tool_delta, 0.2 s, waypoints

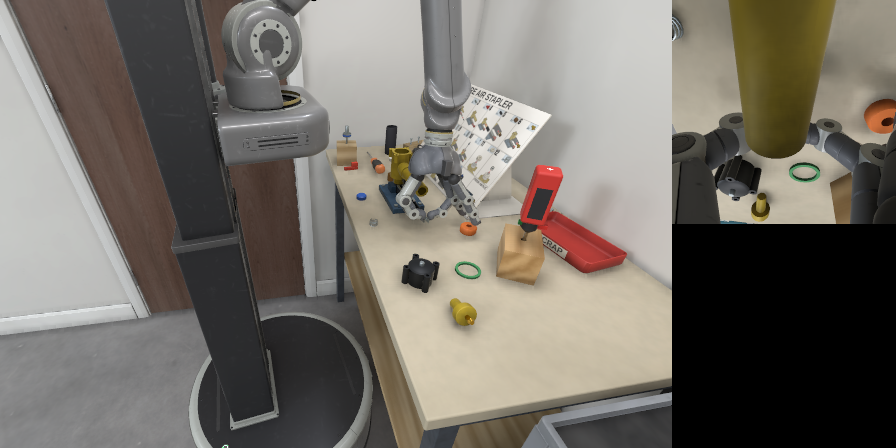R 212 427 680, -4 98 -17, 98 7 17, 4, tips 0 -16 158, 30 112 167, 0 11 160, -30 111 168. Base. Camera 1295, -1 54 84, 100 1 0

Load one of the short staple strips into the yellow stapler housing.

R509500499500500500496t500502499i500504496m500498499r500500500 B500500500
